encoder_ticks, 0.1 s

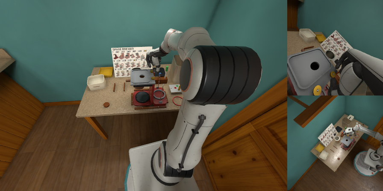R joints 17 6 104 16 48 -60, 639 -82 298, -1 1 -100, 97 25 0, 24, tips 23 33 156, 24 96 157, 9 62 106, -16 57 94, -31 55 85. Torso joints 474. Base. Camera 16 138 786, 62 -15 -77, -24 -97 0
2239,2118,3227,2229,2597,1360,24,23,33,156,24,96,157,9,62,106,-16,57,94,-31,55,85,474,0,0,2048

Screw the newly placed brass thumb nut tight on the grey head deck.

2240,2119,3229,2232,2595,1358,22,23,35,154,24,96,156,9,62,106,-16,58,93,-30,56,84,474,0,0,2048
